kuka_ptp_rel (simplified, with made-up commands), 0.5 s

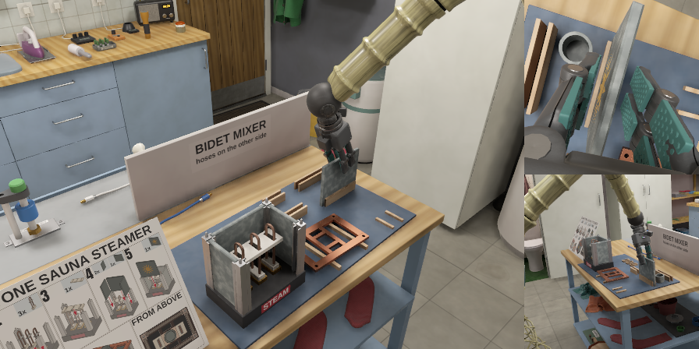R joints 133 18 18 101 120 59 143, 746 -304 130, -6 -39 -92, -99 14 1, 33. Torso joints 521. Camera 221 668 788, 54 -64 -54, -77 -64 -2

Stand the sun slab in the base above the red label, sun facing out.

PTP_REL {A1 -0.02, A2 -0.01, A3 0.02, A4 0.01, A5 0.06, A6 0.04, A7 0.01}
GRIP(0.0)
